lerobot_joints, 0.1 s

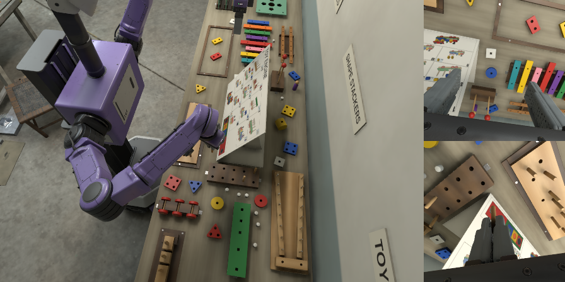R joints 120 51 80 102 -33 -106 21, 495 -173 161, 10 18 -98, -91 42 -1, 7. L joints 159 14 6 64 24 -117 39, 530 320 303, 0 0 -100, 0 100 0, 94. Torso joints 585. Base. Camera 551 -605 950, -6 49 -87, 99 14 1
{"right_j1.pos": 120.1, "right_j2.pos": 50.6, "right_j3.pos": 80.4, "right_j4.pos": 102.3, "right_j5.pos": -32.8, "right_j6.pos": -106.4, "right_j7.pos": 20.6, "right_grip.pos": 7, "left_j1.pos": 158.8, "left_j2.pos": 13.6, "left_j3.pos": 6.3, "left_j4.pos": 64.4, "left_j5.pos": 24.3, "left_j6.pos": -116.9, "left_j7.pos": 38.9, "left_grip.pos": 100, "t1.pos": 585.3, "forward.pos": 0.0, "left.pos": 0.0, "turn_left.pos": 0.0}

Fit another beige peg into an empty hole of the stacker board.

{"right_j1.pos": 122.4, "right_j2.pos": 47.6, "right_j3.pos": 78.8, "right_j4.pos": 112.8, "right_j5.pos": -35.5, "right_j6.pos": -98.9, "right_j7.pos": 32.0, "right_grip.pos": 0, "left_j1.pos": 158.8, "left_j2.pos": 13.5, "left_j3.pos": 6.3, "left_j4.pos": 64.4, "left_j5.pos": 24.2, "left_j6.pos": -116.9, "left_j7.pos": 38.9, "left_grip.pos": 100, "t1.pos": 585.2, "forward.pos": 0.0, "left.pos": 0.0, "turn_left.pos": 0.0}
